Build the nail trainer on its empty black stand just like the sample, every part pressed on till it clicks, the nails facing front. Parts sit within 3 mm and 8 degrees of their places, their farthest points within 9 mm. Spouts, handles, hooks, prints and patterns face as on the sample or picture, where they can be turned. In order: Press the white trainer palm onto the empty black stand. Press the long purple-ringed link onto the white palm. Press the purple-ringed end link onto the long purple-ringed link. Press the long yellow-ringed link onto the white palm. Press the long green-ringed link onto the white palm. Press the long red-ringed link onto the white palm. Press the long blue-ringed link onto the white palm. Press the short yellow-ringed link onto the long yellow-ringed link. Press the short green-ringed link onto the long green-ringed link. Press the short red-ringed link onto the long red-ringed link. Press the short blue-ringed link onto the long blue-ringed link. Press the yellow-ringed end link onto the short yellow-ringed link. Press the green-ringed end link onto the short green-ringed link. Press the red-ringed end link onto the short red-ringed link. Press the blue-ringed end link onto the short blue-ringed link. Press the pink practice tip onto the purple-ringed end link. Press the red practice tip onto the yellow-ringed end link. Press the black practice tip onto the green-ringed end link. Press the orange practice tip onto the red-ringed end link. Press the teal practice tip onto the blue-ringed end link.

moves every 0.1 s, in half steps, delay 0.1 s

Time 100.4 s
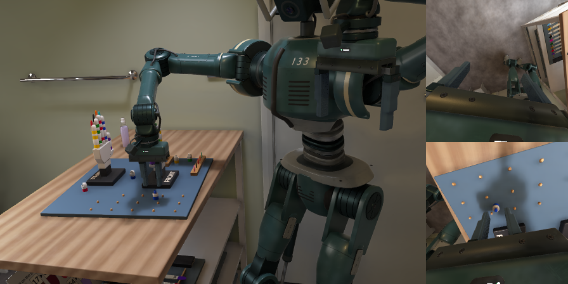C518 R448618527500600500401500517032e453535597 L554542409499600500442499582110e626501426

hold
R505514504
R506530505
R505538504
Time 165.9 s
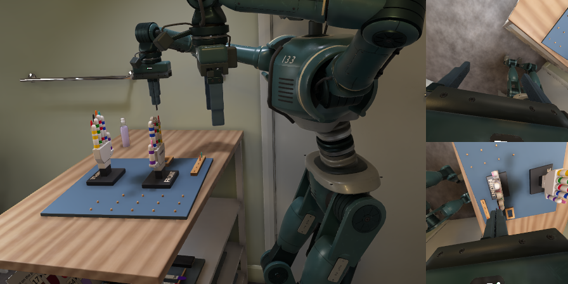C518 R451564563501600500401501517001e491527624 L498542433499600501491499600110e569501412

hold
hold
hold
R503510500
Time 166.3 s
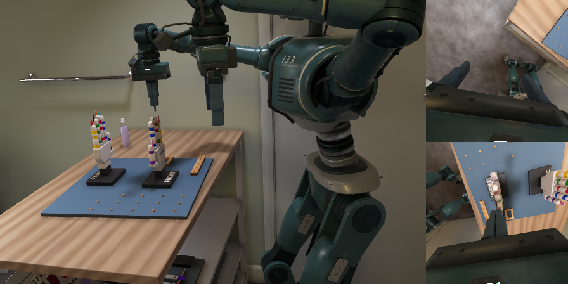C518 R450564562500600500401500517001e491527624 L498542433500600501491499600110e569501412

R504520498502502501500
R503526500
R500524500500500500500
R497520500
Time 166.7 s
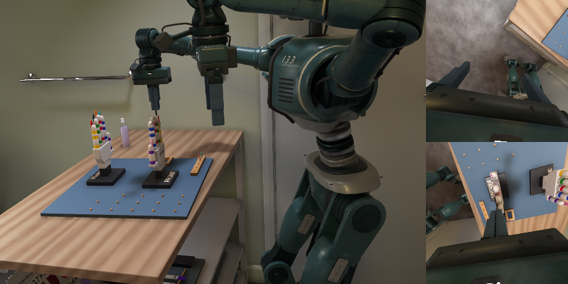C518 R451568562500600501402500518001e491528624 L498542433500600501491499600110e569501412

R496516502
R497516500
R500518500
R500522500
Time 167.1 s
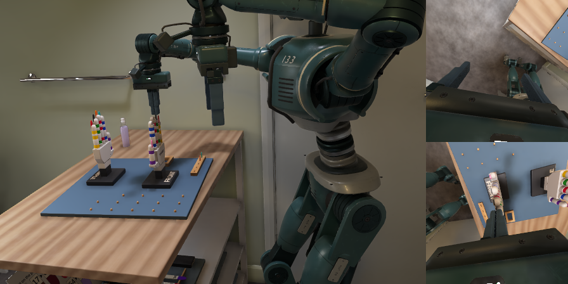C518 R451572562500600500402500518001e491530625 L498542433499600501491499600110e569501412

R499526502
R499526502
hold
R499516502
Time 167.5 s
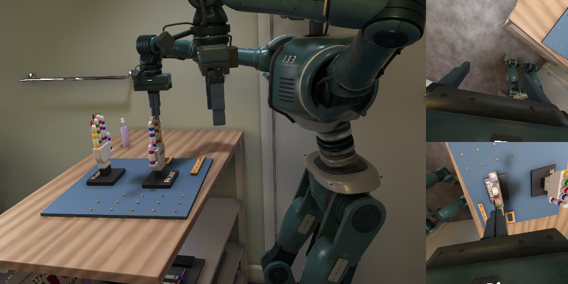C518 R451573562499600500402499518001e491531625 L498542433499600501491499600110e569501412

R499508502
R499506502
hold
hold
R500500500
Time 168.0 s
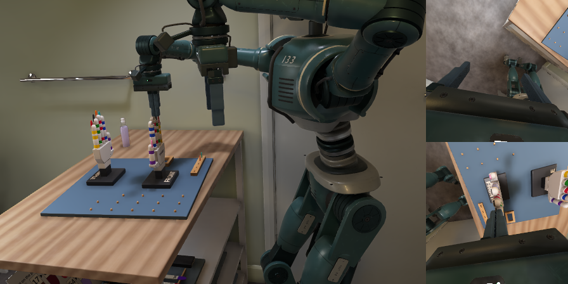C518 R451573562500600500402500518001e491531625 L498542433499600501491499600110e569501412

hold
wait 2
R500500500500500500515
hold
hold
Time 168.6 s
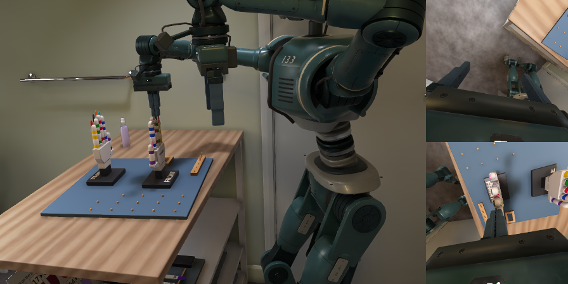C518 R451573562500600500402500518003e491531625 L498542433500600501491499600110e569501412

hold
R500496500
R500484500
R505474507
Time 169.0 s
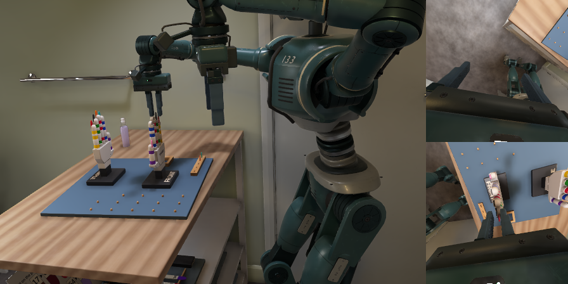C518 R451573562500600500402500518016e491531625 L498542433500600501491499600110e569501412

R516472518
R530484534
R546508552
R557532563
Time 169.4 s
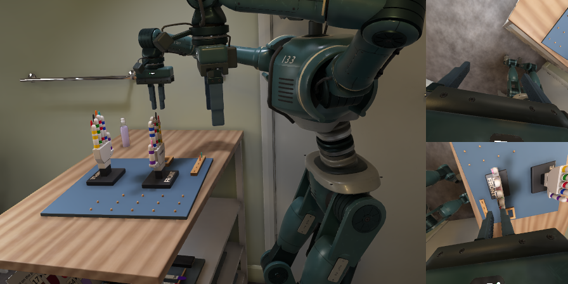C518 R454568566500600500402500518016e493529628 L498542433500600501491499600110e569501412

R559550564
R555562559
R552570556
R549576554
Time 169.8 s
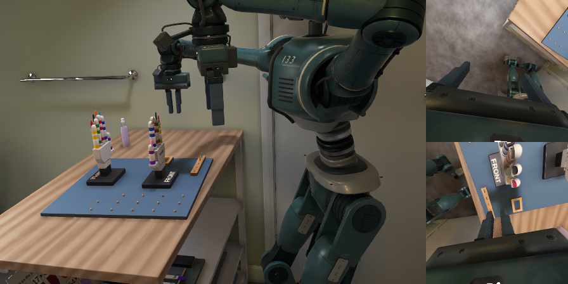C518 R466577579500600500402500518016e503535644 L498542433500600501491499600110e569501412

R544580550
R541584545
R536590541
R530590534502500501500
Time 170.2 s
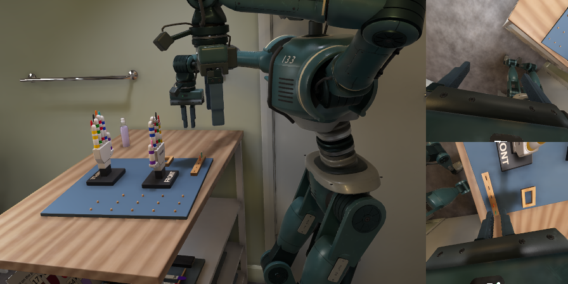C518 R476594590500600500402500517016e515542655 L498542433500600501491499600110e569501412

R521584525e524518514
R513572516
R507552508
R502536504
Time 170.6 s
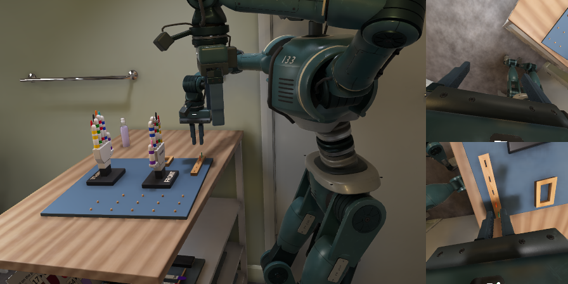C518 R481612595500600500402500517016e521546659 L498542433500600501491499600110e569501412

R500524503
R500514500
R500506500
hold
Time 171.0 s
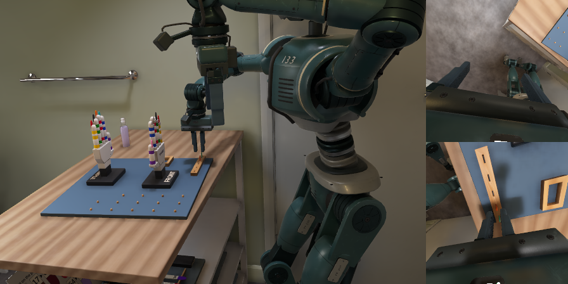C518 R481618596500600500402500517016e521548658 L498542433499600501491499600110e569501412

hold
R500512497
R501524496
R501530496
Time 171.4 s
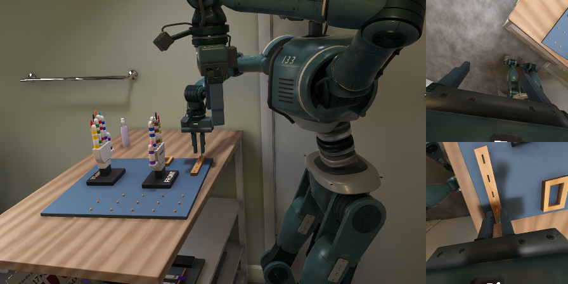C518 R481620595500600500402500517016e521549658 L498542433499600501491499600110e569501412

R500528500
R500518500498500499500
hold
hold
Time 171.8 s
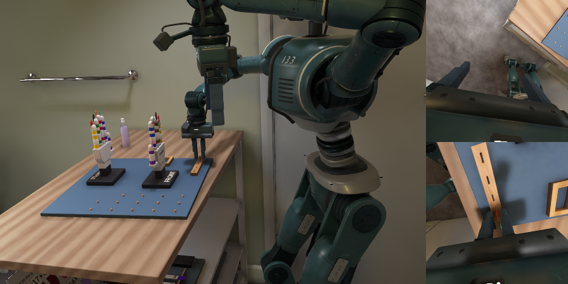C518 R481624595500600500402500517016e520551658 L498542433500600501491499600110e569501412

hold
R500500500500500500484
hold
hold
hold
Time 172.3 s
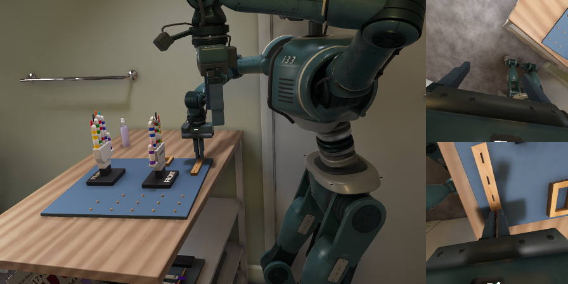C518 R481624595500600500402500517002e520551658 L498542433500600501491499600110e569501412

R500492500
R500476500
R497450490
R494426475
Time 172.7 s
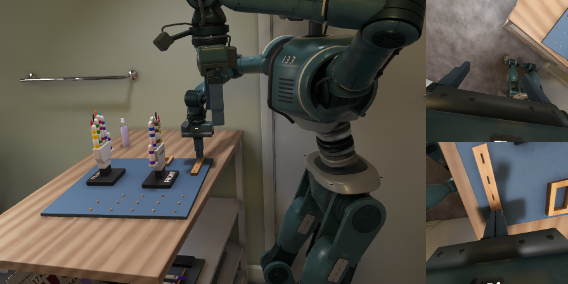C518 R481622595500600500402500517001e520550658 L498542433500600501491499600110e569501412

R488414457
R482412448e454472468
R477414441e445468459
R471414439e443466455
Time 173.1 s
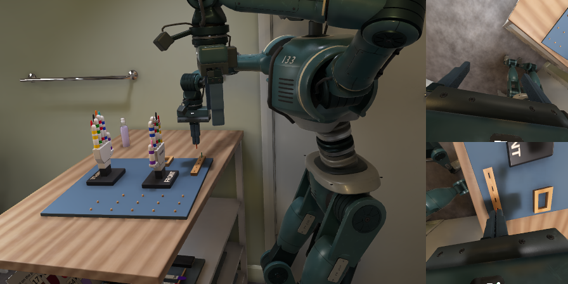C518 R479605587500600500402500517001e514546654 L498542433500600501491499600110e569501412

R467420438
R463420440
R457420441
R452422444
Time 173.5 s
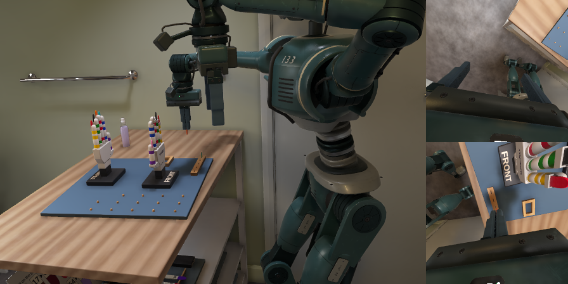C518 R472587575500600500402500517001e502539643 L498542433500600501491499600110e569501412

R447426448500498500500
R442428451
R441436459
R446450465e479466445
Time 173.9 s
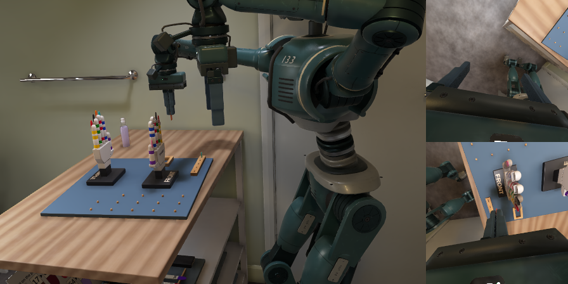C518 R461571563501600500401500517001e493531630 L498542433500600501491499600110e569501412

R456464475e488464457
R468476482e495468471
R479488491e496482482
R488498496e497494490
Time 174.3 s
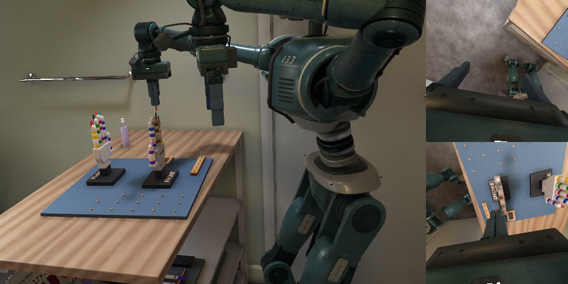C518 R451563557500600500401500517001e490524620 L498542433500600501491499600110e569501412

R494502498
hold
hold
hold
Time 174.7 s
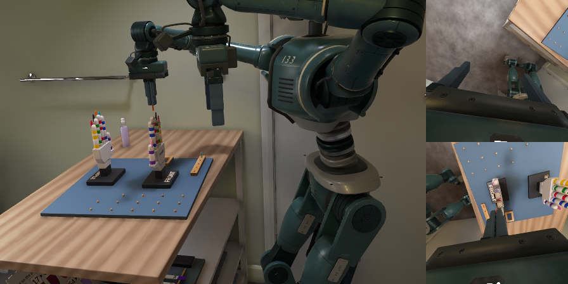C518 R450562557500600500401500517001e490523619 L498542433500600501491499600110e569501412

R501512498
R504522498
R503526500
R500524500
R497520500
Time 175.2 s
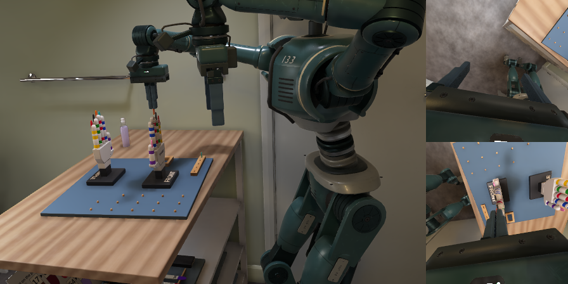C518 R450566556500600500401500517001e490525619 L498542433500600501491499600110e569501412

R496518502
R497516500
R500518500
R500522500
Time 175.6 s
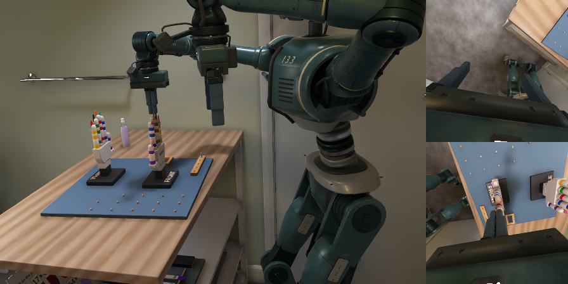C518 R450570557500600500401500517001e489527620 L498542433500600501491499600110e569501412

R500528500
R499528502
hold
R499520502
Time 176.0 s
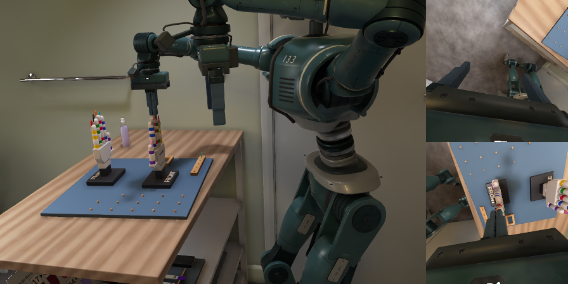C518 R450571556499600500401499517001e489527620 L499542433499600501491499600110e569501412

R499512502
R499510502
hold
hold
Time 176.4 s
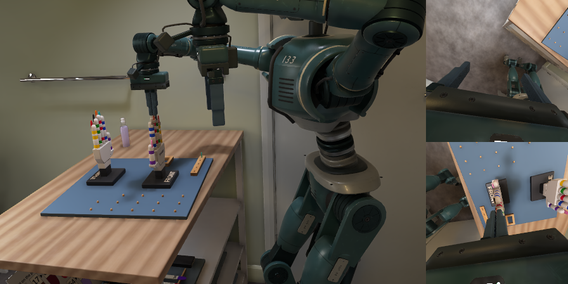C518 R450571556500600500401500517001e489527620 L498542433499600501491499600110e569501412

R500522500
R500534500
R499538502
hold
R499520502
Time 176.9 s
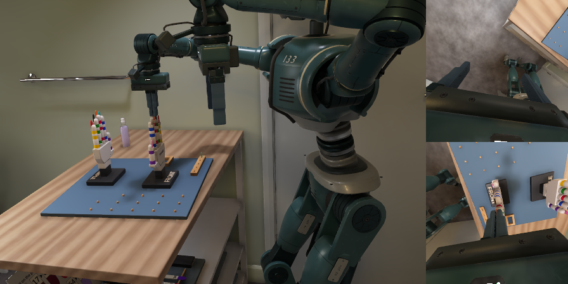C518 R450571556499600500401499517001e489528620 L499542433499600501491499600110e569501412

R499508502
R499506502
hold
hold
